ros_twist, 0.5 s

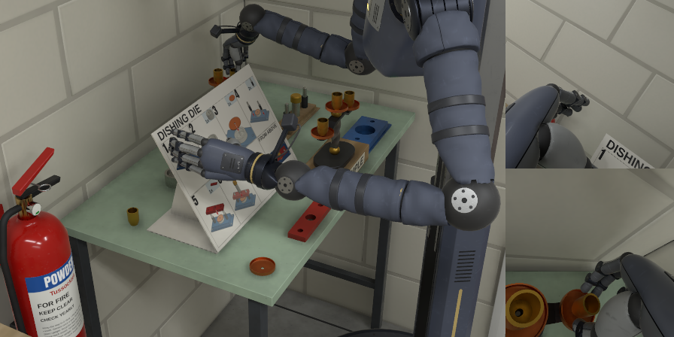R 393 -560 140, 0 0 -100, 37 -93 0, 33, tips 15 23 124, 24 70 125, 6 71 126, -10 40 65, -21 39 59. L 476 133 303, 36 -91 -18, -90 -29 -32, 96, tips 15 12 123, 21 -106 124, 4 -106 125, -13 -107 122, -28 -104 102. Base. Camera 447 1398 989, -4 -86 -51, -100 6 -2

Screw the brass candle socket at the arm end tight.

right_twist: {linear: {x: 0.001, y: -0.003, z: 0.003}, angular: {x: 0.00, y: 0.00, z: 0.70}}
right_gripper: {position: 0.033}
right_thumb: {thumb_x: 0.000, thumb_y: 0.000, thumb_z: 0.000}
right_index: {index_x: 0.000, index_y: 0.000, index_z: 0.000}
right_middle: {middle_x: 0.000, middle_y: 0.000, middle_z: 0.000}
right_ring: {ring_x: 0.000, ring_y: 0.000, ring_z: 0.000}
right_little: {little_x: 0.000, little_y: 0.000, little_z: 0.000}
left_twist: {linear: {x: 0.000, y: 0.000, z: 0.000}, angular: {x: 0.00, y: 0.00, z: 0.00}}
left_gripper: {position: 0.096}
left_thumb: {thumb_x: 0.000, thumb_y: 0.000, thumb_z: 0.000}
left_index: {index_x: 0.000, index_y: 0.000, index_z: 0.000}
left_middle: {middle_x: 0.000, middle_y: 0.000, middle_z: 0.000}
left_ring: {ring_x: 0.000, ring_y: 0.000, ring_z: 0.000}
left_little: {little_x: 0.000, little_y: 0.000, little_z: 0.000}
cmd_vel: {linear: {x: 0.000, y: 0.000}, angular: {z: 0.000}}
